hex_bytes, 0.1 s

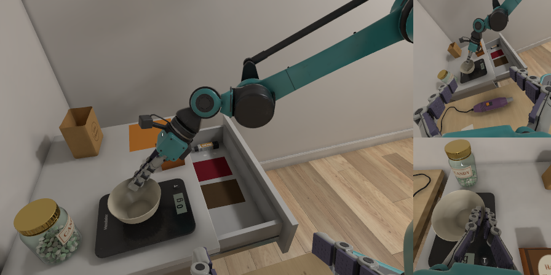R -181 429 381, -68 68 -28, -16 23 96, 6. L 48 231 114, -29 49 83, 96 20 21, 116. Camera 643, -2 62 79, 100 3 0

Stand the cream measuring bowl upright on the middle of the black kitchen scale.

805801805800800800FFF800800800800800800000
